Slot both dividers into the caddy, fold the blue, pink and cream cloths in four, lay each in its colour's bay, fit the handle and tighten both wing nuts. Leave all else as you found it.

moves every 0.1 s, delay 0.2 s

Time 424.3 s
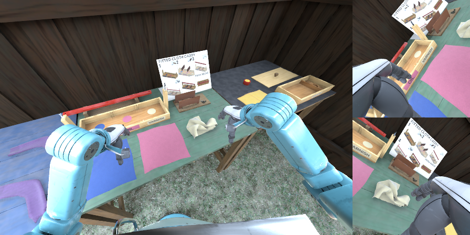C548 R550604327500600500492500600096t515488623i521606624m504606625e602596268 L452608309500600500508500400096t515512623i521394624m504394625e424613246 E495548

hold
B502501504
B506505515
B511511530
B515517545
B519521556
B522523563
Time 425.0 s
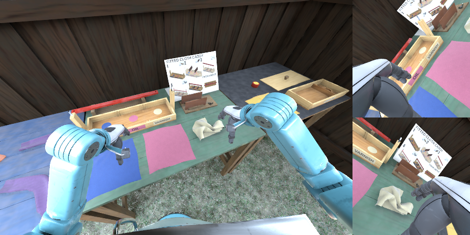C548 R550604327500600500492500600096t515488623i521606624m504606625e604596266 L452608309500600500508500400096t515512623i521394624m504394625e425613246 E495548

B524525568
B524525569
B523525567
B521523561
B518519552
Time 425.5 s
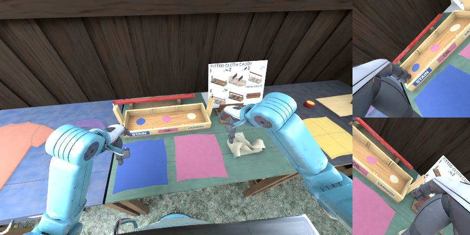C548 R550604327500600500492500600096t515488623i521606624m504606625e605596264 L452608309500600500508500400096t515512623i521394624m504394625e426613246 E495548

B514514540
B510509527
B505504512
hold
hold
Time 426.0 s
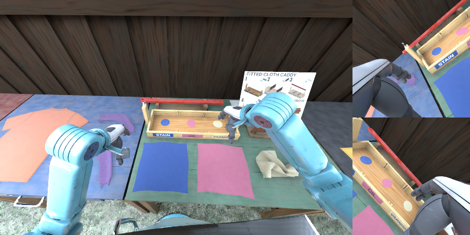C548 R550604327500600500492500600096t515488623i521606624m504606625e603596267 L452608309500600500508500400096t515512623i521394624m504394625e425613245 E495548

hold
hold
hold
R500504500e499505500 L500504500e502504500
R500512500e498513500 L500512500e505513499
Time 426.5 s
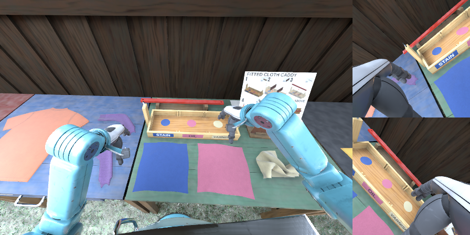C548 R550604327500600500492500600096t515488623i521606624m504606625e602596268 L452608309500600500508500400096t515512623i521394624m504394625e424613246 E495548

R500520500e497522500 L500520500e506521499
R500525501e498526500 L500525501e509526497
R500528500e498527499 L500530502499500500500e509527495
R500525500e498526500 L500529502498500500500e506525498
R500521500e498524502 L500527501498500500500e502523501
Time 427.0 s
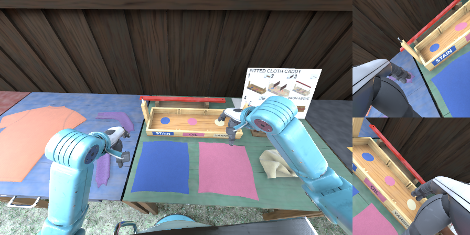C548 R551605325500600500492500600096t515488623i521606624m504606625e602598266 L452610307500600500508500400096t515512623i521394624m504394625e427614242 E495548

R500517500e498523505 L500522501e501522504
R500511500e497519507 L500515501499500500500e501518508
R500503500e497510505
hold
hold
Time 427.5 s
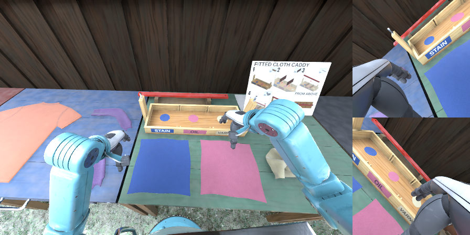C548 R551604322500600500492500600096t515488623i521606624m504606625e601598263 L452611304500600497508497400096t515512623i521394624m504394625e429615239 E495548

hold
hold
R508500503500500499500t500505501i500495501m500495500
R518499507500501498500t500510501i500490501m500489500
R531499512500502496500t500511501i500488501m500488500
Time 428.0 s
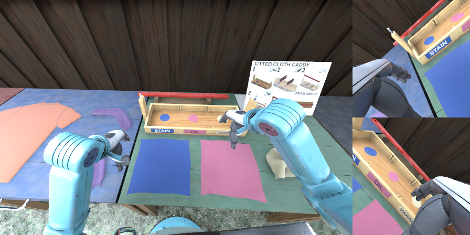C548 R551603322500600500492500600096t515488623i521605624m504606625e601599264 L452611304500600497508497400096t515512623i521394624m504394625e429615240 E495548

R542499517500503495500t500512500i500488500m500488500
R548499520500503494500t500512500i500489500m500488500
R552501521500503493500t500512500i500489500m500488500
R553503522501503493500t500513500i500489500m500488500
R553505522501503493500t500512500i500489500m500488500
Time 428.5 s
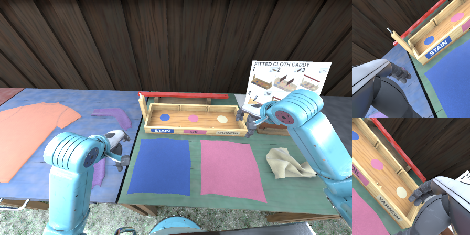C548 R571603330509600500496501600066t515506624i521587626m504588625e609594261 L452611304500600497508497400096t515512623i521394624m504394625e429615240 E495548

R552508521500503493500t500510500i500488500m500488500
R552510521500503494500t500509500i500488500m500488500
R552512521501503494500t500509500i500494500m500495500
R551515521501503493500t500503500i500496500m500496500
R550518521500503493500t500504500
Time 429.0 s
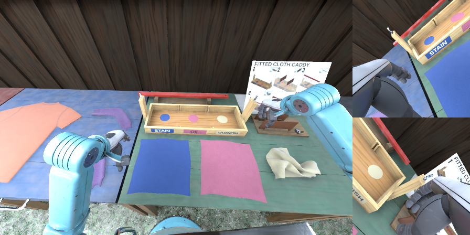C548 R600607341520598499501501600032t515522625i521569626m504569625e618586257 L452611304500600497508497400096t515512623i521394624m504394625e429615240 E495548

R549520520500503493500t500502499i500496499 L500500500
R546520519500503494500t500506499i500495499m500497499
R540518517501502494500t500501500i500501500m500499500
R530514513501502495500i500502500
R519510508m500501500
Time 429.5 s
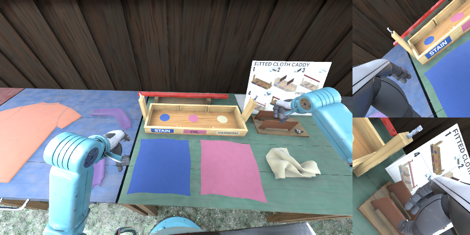C548 R626616352530595497507501600021t515529624i521564625m504566625e620583258 L452611304500600497508497400096t515512623i521394624m504394625e429615240 E495548

R509505505
R503502502500500499500
hold
hold
R500509500
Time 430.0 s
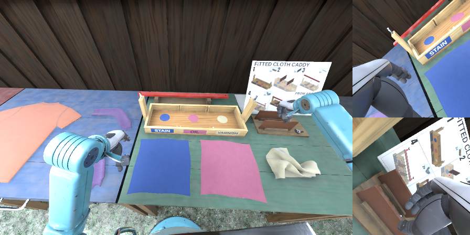C548 R634620355534594497508500600024t515528624i521566625m504566625e619583261 L452611304500600497508497400096t515512623i521394624m504394625e429615240 E495548

R500518500
R500525499
R500528500
R500525500
R500520500
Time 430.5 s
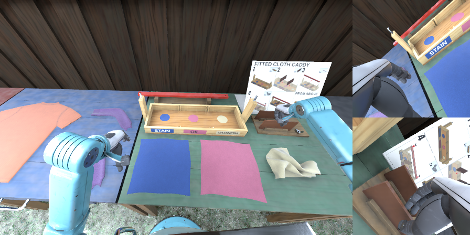C548 R634628355534594497508500600024t515528624i521566625m504566625e617585260 L452611304500600497508497400096t515512623i521394624m504394625e429615240 E495548

R500511500
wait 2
Rt500503500i500499500m500498500
R500501500t500505500i500496500m500496500
Rt500505500m500496500
Rt500504500i500496500m500495500
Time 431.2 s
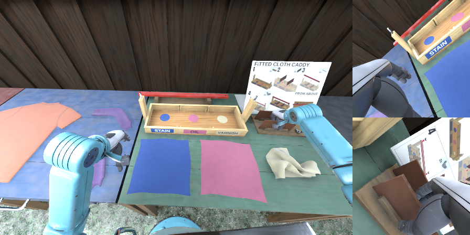C548 R634634355534594497508500600023t515528624i521566625m504566625e615588260 L452611304500600497508497400096t515512623i521394624m504394625e429615240 E495548

Rt500504500i500496500m500495500
Rt500504500i500496500m500495500
Rt500504500i500496500m500495500
Rt500504500i500496500m500495500
Ri500496500m500495500
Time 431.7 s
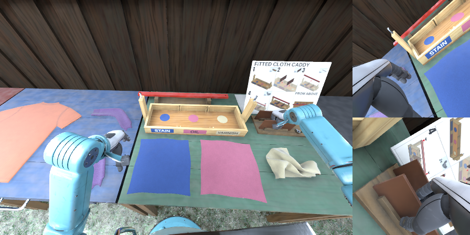C548 R634635355534594497508500600011t515534624i521560625m504559625e615588260 L452611304500600497508497400096t515512623i521394624m504394625e429615240 E495548

Rt500499500i500496500m500499500
Ri500495500
R500500500t500505498i500499499m500498499
Rt500510497i500497498m500497498
Rm500497499
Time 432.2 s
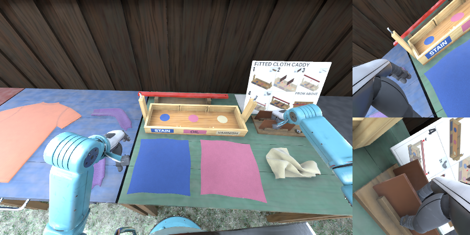C548 R634635355534594497508500600005t515536625i521556626m504555626e615588260 L452611304500600497508497400096t515512623i521394624m504394625e429615240 E495548

Rt501507498i499496498
Rm500496499
Rm500496498
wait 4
R501499499
hold
hold
hold
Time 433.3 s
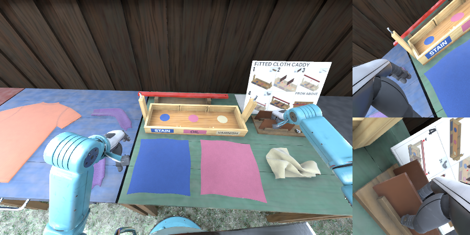C548 R634635355534594497508500600003t515538624i520556625m504555625e615588260 L452611304500600497508497400096t515512623i521394624m504394625e429615240 E495548

R500493500
R500485500
R500478500
R500475500
R500478500
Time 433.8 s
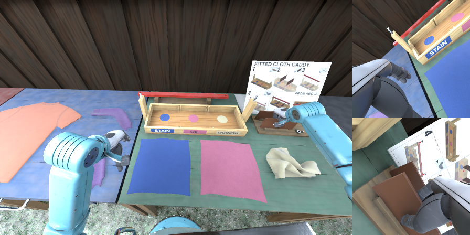C548 R634630355534594497508500600002t515538624i520555624m504555625e616587260 L452611304500600497508497400096t515512623i521394624m504394625e429615240 E495548

R500483500
R500491500
hold
Rt499507499i500497500
hold
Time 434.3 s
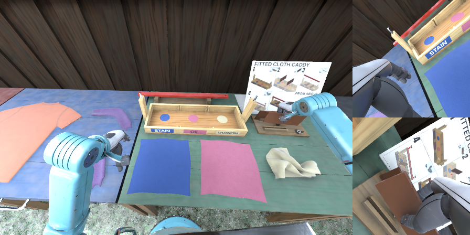C548 R634622355534594497508500600002t516538624i520555624m504554625e618584260 L452611304500600497508497400096t515512623i521394624m504394625e429615240 E495548

R498500500
R491497498500498500500
R481492495500494500500
R469486492500490500500
R458482489500487500500
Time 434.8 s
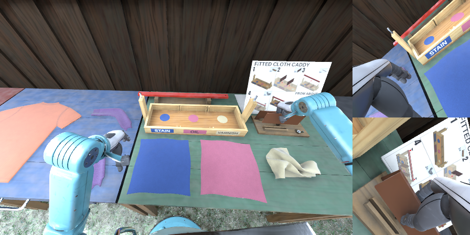C548 R632621354534594498506500600002t515538625i521556626m504554625e618584260 L452611304500600497508497400096t515512623i521394624m504394625e429615240 E495548

R451479487500485501500
R447478486500483501500
R446478486500483501500
R446478487499483501500
R445478488499482501500
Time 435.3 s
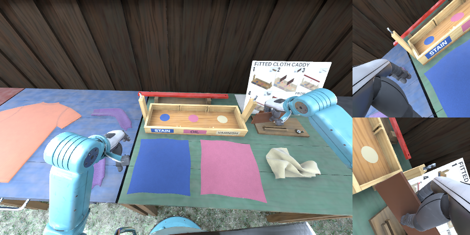C548 R608611348534594507480499598002t515538625i521555626m504554625e621583256 L452611304500600497508497400096t515512623i521394624m504394625e429615240 E495548

R444480489500481501500
R443482491500481501500
R443484494500481501500
R442487498500480501500
R441491501500478501500
